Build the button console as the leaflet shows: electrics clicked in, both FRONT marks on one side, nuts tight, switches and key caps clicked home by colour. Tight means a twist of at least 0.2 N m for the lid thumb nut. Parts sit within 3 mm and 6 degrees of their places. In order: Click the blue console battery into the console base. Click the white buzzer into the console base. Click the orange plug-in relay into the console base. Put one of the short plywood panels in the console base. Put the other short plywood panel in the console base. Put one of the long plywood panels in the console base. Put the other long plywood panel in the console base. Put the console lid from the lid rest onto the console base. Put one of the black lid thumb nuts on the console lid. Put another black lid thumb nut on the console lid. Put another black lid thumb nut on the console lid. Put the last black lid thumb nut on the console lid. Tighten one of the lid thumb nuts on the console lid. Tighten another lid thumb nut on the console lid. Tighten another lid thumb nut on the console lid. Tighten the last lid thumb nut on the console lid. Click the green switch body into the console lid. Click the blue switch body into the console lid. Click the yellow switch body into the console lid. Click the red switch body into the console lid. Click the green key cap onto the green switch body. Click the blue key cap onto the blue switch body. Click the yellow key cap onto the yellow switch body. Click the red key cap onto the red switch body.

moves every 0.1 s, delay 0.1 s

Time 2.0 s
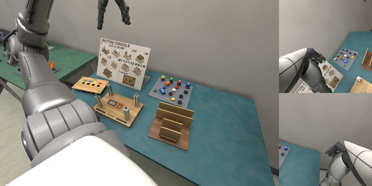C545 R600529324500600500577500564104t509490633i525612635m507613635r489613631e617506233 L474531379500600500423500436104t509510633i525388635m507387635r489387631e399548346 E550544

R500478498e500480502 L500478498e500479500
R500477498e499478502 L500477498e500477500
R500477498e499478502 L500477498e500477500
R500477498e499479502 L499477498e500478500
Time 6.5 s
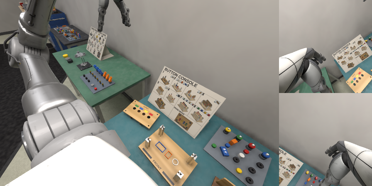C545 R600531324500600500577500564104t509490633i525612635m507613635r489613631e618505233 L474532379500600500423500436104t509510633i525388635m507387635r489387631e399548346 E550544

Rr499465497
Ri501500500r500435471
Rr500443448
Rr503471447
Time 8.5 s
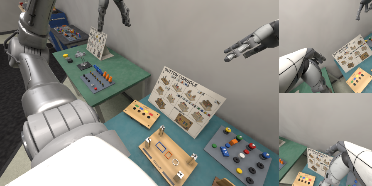C545 R569543340433571523558530576104t509490633i526612635m506613635r489544572e624525233 L474532379500600500423500436104t509510633i525388635m507387635r489387631e399548346 E550544

R474482511511506551500e510547494
R487475510509509555500e508552494
R503472510507512558500e506553491
R520471509505515562500e503555492
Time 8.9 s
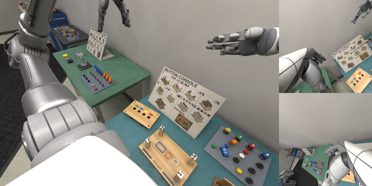C545 R559533346407507537535553577104t509490633i526612635m506613635r489544572e628542231 L474533379500600500423500436104t509510633i525388635m507387635r489387631e399548346 E550544

R533465508501516568500e500553492
R535456504495513576500
R532453500490506580500
R530460498489500581500
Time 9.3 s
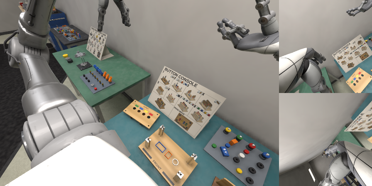C545 R573513350451432555486568572104t509490633i526612635m506613635r489544572e628560228 L474532379500600500423500436104t509510633i525388635m507387635r489387631e398548346 E550544

R533475499488497581500
R535490500488494580500e488524512
R533504500488493578500e488523511
R527517499488493577500e488523510
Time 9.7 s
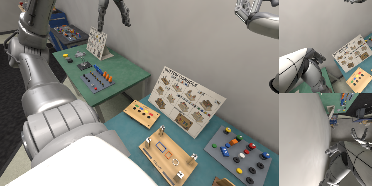C545 R593506351540441570419513558104t509490633i526612635m506613635r489544572e625570232 L474532379500600500423500436104t509510633i525388635m507387635r489387631e399548346 E550544

R519527499488493574500e487521511
R512533498489494571500e488519509
R504537498489496568500e488517509
R500545496487498564500e489517507
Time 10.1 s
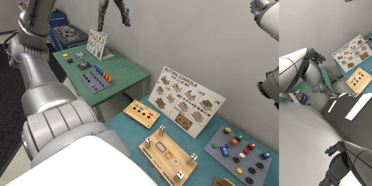C545 R599520352561503579432449554104t509490633i526612635m506613635r489544572e622576235 L474532379500600500423500436104t509510633i525388635m507387635r489387631e399548346 E550544

R502569496482503561500e490522501
R511611493473511554500e492531490
R518648482463516544500e493538479
R519657465460518535500e494539471
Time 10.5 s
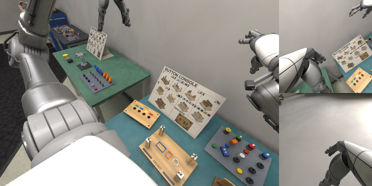C545 R601560350537569562491436576104t509490633i526612635m506613635r489544571e618586234 L474532379500600500423500436104t509510633i525388635m507387635r489387631e399548346 E550544

R518635450464519529500e497533467
R522598441473521523500e500525466
R527566440480522518500e503518465
R527543446486521513500e504511468
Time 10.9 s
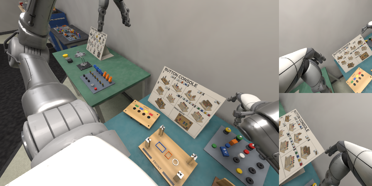C545 R609613327512598517534480592104t509490633i526612635m506613635r489544571e616602219 L474532379500600500423500436104t509510633i525388635m507387635r489387631e399548346 E550544

R522530456490517509500e504507474
R517521466492513507500e503505481
R511513477495509504500e502502489
R505505488497505502500
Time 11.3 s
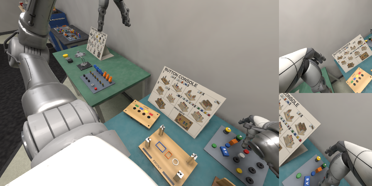C545 R617627309500600501557499582104t509490633i526612635m506613635r489544571e617607205 L474532379500600500423500436104t509510633i525388635m507387635r489387631e399548346 E550544

hold
hold
hold
hold
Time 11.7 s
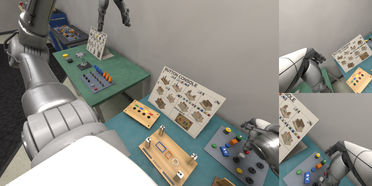C545 R617627308500600500558501581104t509490633i526612635m506613635r489544571e618607205 L474532379500600500423500436104t509510633i525388635m507387635r489387631e399548346 E550544

hold
hold
R500498498
R500498497
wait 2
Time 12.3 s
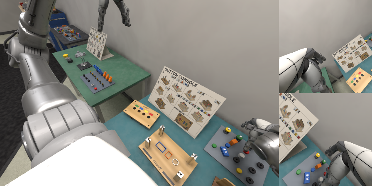C545 R618627308500600500558500581104t509490633i526612635m506613635r489544571e618607205 L474532379500600500423500436104t509510633i525388635m507387635r489387631e399548346 E550544

R500499499
R500500499t500503501i500498501m500499500
R500510499500494500500t501506501i500495501m500495500
R500523499500487500500t501509500i500492500m500492500
R500533498501479500500t502510500i500492499m500490500
R500539498501473500500t501505500i500495499m500495500
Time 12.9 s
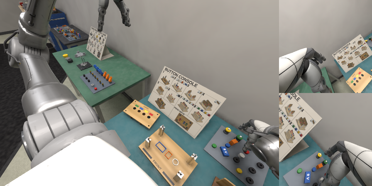C545 R618631308500600499551501586094t510496634i526606637m506608635r489544571e618607202 L474532379500600500423500436104t509510633i525388635m507387635r489387631e399548346 E550544

R500541498501470500500t500503500i500499499m500495500
R501540498501470500500t500502500i500497500m500496500
R500536498501475500500t500506500m500497500r500500499
R501528498501483500500t500499500i500499500r500499500
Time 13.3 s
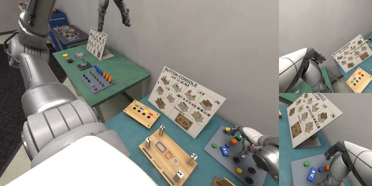C545 R618650308501600499507501600081t511503634i526599635m506600635r489544571e620606195 L474532379500600500423500436104t509510633i525388635m507387635r489387631e399548346 E550544

R500516498501491500500t500499500i500499500m500499500r500499500
R500506498t500499500r500500501
Rr500501500
hold
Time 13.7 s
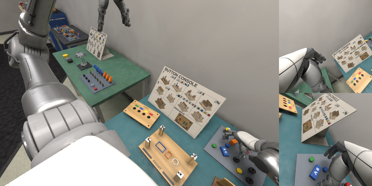C545 R618656308501600500495500600079t511503634i526598635m506599635r489543572e620606195 L474532379500600500423500436104t509510633i525388635m507387635r489387631e399548346 E550544

Ri500499500m500499500
R500501499500501500500t501503500i500495500m500495500
R499504499500503501500t501504500i500495500
R499509498500505501500t501504500i500495500m500495500
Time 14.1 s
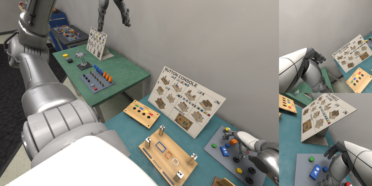C545 R618657308500600500497500600072t511506634i526594635m506595635r489544571e619607195 L474532379500600500423500436104t509510633i525388635m507387635r489387631e399548346 E550544

R500513498500507500500t501504500i500495500m500495500
R500516498500507500500t501504500i500495500m500495500
R499517498501505500500t501504500i500495500m500495500
R499518498501503500500t501504500i500495500m500495500
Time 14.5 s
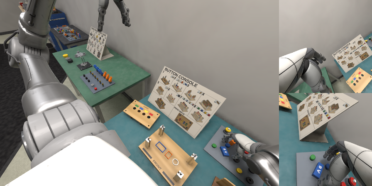C545 R618662308499600500506500600063t512510634i526589635m506590635r489544571e616611195 L474532379500600500423500436104t509510633i525388635m507387635r489387631e399548346 E550544

R500516499t501504500i500495500m500495500
R500512499t501504500i500495500m500495500
R500508499t501504500i500495500m500495500
R500504499t501504500i500495500m501495500
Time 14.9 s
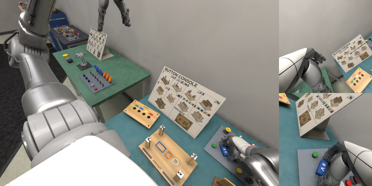C545 R618669308499600500508500600051t513516634i526582635m506583635r489544571e613615194 L474532379500600500423500436104t509510633i525388635m507387635r489387631e399548346 E550544

Rt501504500i500495500m501495500
Rt501504500i500495500m500495500
R500500498t500503500i500499500m500499500
Rt501515498i499494499m499495498r500500498
Rt502526495i499490497m499490496r500500497
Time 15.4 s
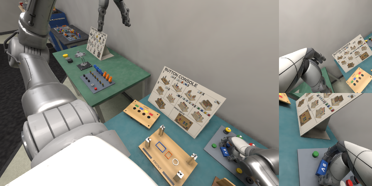C545 R618670308500600501508500600046t513517634i526579636m507579636r489544571e613615194 L474532379500600500423500436104t509510633i525388635m507387635r489387631e399548346 E550544

Rt502529493i498486496m499487495r500500497
R500499499t502528493m500487496r500500497
Rt502529493i499485497m500485496r500500497
R499491499t502529493r500500497
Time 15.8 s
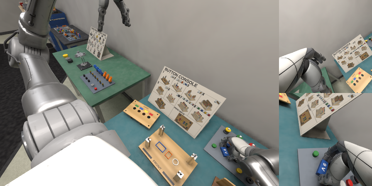C545 R618670308500600500508500600043t513519634i525578635m507579635r489544567e613615194 L474532379500600500423500436104t509510633i525388635m507387635r489387631e399548346 E550544

R499481499500499500500t502529493r500500497
R495468499500497500500t502529493r500501497
R488459500500495500500t502530493r500501497
R474456500500492500500t502530493r500501497e514481506
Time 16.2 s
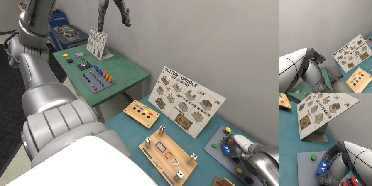C545 R616661308500600501505499600043t513519634i526577635m507578635r489544563e615612194 L474532379500600500423500436104t509510633i525388635m507387635r489387631e399548346 E550544

R459459502500489500500t502530493r500501498
R446468502499487500500t502530493
R438478503499486501500t502530493r500501499
R435487503499485501500t502530493
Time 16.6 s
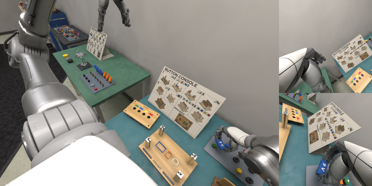C545 R595645309500600500487500599043t513519634i526577635m507578635r489546561e619607199 L474532379500600500423500436104t509510633i525388635m507387635r489387631e399548346 E550544

R433493503500484501500t502530493
R433497503500483501500t502530493
R434499503500483500500t502530493
R434501503500484500500t502530493
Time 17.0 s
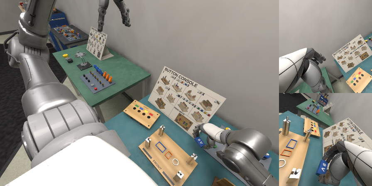C545 R571643311500600500466500594043t513519634i526577635m507578635r489546560e616609207 L474532379500600500423500436104t509510633i525388635m507387635r489387631e399548346 E550544

R434504502500484501500t502530493
R435510502500485501500t502530493
R438516503500486501500t502530493
R448524502500489500500t502530493
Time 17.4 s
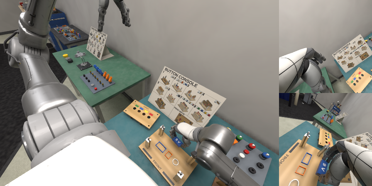C545 R544647312500600500446500584043t513519634i526577635m507578635r489546560e608612219 L474532379500600500423500436104t509510633i525388635m507387635r489387631e399548346 E550544

R461531501500491500500t502530493
R477532499501494501500t502530493
R489527499501496501500t502530493
R497516499t502530493
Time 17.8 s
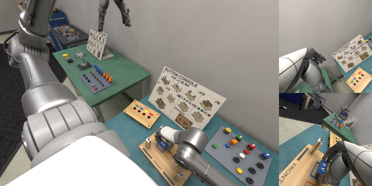C545 R529659313500600500437500577043t513519634i526577635m507578635r489546560e598618225 L474532379500600500423500436104t509510633i525388635m507387635r489387631e399548346 E550544

R499505499t502530493
Rt502530493
Rt502530493
Rt502530493
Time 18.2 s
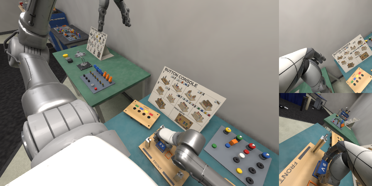C545 R529662314500600500436500577043t513519634i526577635m507578635r489546560e597619224 L474532379500600500423500436104t509510633i525388635m507387635r489387631e399548346 E550544

R500501499t502530493
R500503500500501500500t502530493
R500503500500502500500t502530493
R500503500500503500500t502530493
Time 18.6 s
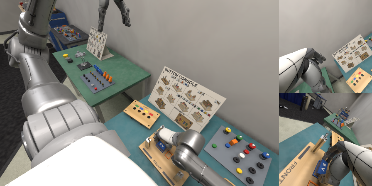C545 R529663314500600500437500577043t513519634i526577635m507578635r489546560e597620224 L474532379500600500423500436104t509510633i525388635m507387635r489387631e399548346 E550544

R500504500t502530493
R500504499t502530493
R500504499501500500500t502530493
R501505499t502530493i498486497m499486496
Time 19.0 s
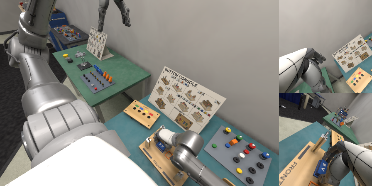C545 R529665314500600500438500579043t513519634i526577635m507578635r489546560e595621224 L474532379500600500423500436104t509510633i525388635m507387635r489387631e399548346 E550544

R501506499t502530493
R500507499t502530493
R500508499t502530493
R501508499t502530493
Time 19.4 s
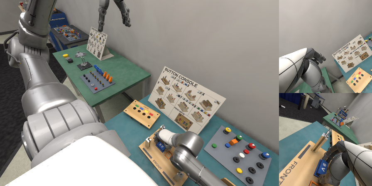C545 R529666315500600501438500579043t513519634i526577635m507578635r489546560e595622224 L474532379500600500423500436104t509510633i525388635m507387635r489387631e399548347 E550544

R501508499t502530492m500487496
R501510499t502530492
R501512499t503531493
R501514498t503531493
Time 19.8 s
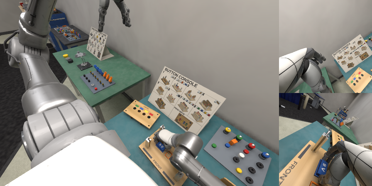C544 R529667315500600501438499579043t513518634i526576635m507577634r489546560e595622224 L474532379500600500423500436104t509510633i525388635m507387635r489387631e399548347 E550544

R502514498t503531493
Rt503531493m499488497
Rt503531493
R500500500500500500500t503531493
R501500499499500500500t503532493
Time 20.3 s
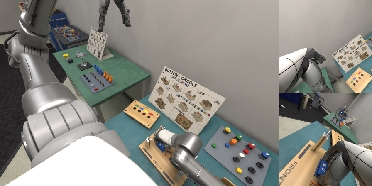C544 R529667315500600501438499579043t513517634i526576635m507576634r489546560e595622224 L474533379500600500423500436104t509510633i525388635m507387635r489387631e399548347 E550544

Rt503531493
R501501499t503532493
Rt503532493
Rt503531493
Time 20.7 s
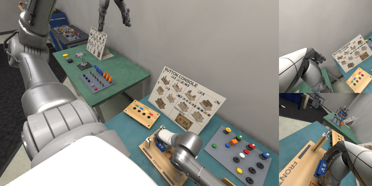C545 R528666315500600501438500579043t513517634i526576635m507576635r489546560e595622223 L474532379500600500423500436104t509510633i525388635m507387635r489387631e399548347 E550544

R501501499t502527494i498489497m500489496
Rt501511499i499495499m500495499
R502500499t500499500i501500500m499500500
Ri500501500m500501500
Rt500499500
R501500498i500501500m500501500
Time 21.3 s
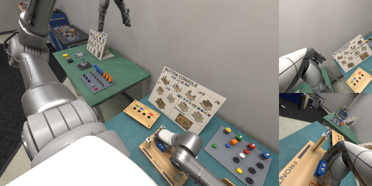C545 R529666314500600501438499579047t513515634i526578635m507578635r489546560e595622223 L474532379500600500423500436104t509510633i525388635m507387635r489387631e399548346 E550544

R500499498t500498500i500502500m500502500
R500492498t499496500i500507500m500507500r500499502
R500483498t499495500i499511500m500511500r500499506
R506471498t500498500i500508500m500508500r500497507
R514461498499501500500t500501500m500503500r500498507
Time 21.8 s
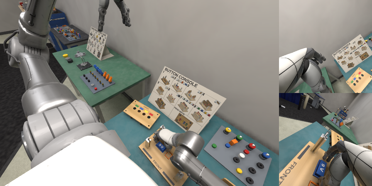C545 R529663314500600501438499579057t512512634i526585635m507585635r489545563e596621223 L474532379500600500423500436104t509510633i525388635m507387635r489387631e399548346 E550544

R531461496499502500500r500499505
R548467493500503500500t500502500
R559476491500503500500r500500502
R564484491500503500500
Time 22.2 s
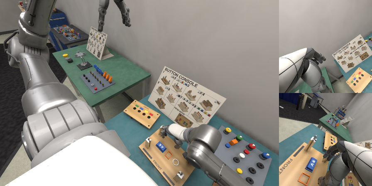C545 R541649313500600501441500580060t512513634i526589635m507589635r489543570e606613221 L474532379500600500423500436104t509510633i525388635m507387635r489387631e399548346 E550544

R566491491499504500500
R566495492500504500500
R565497492500504500500
R565498491500504500500
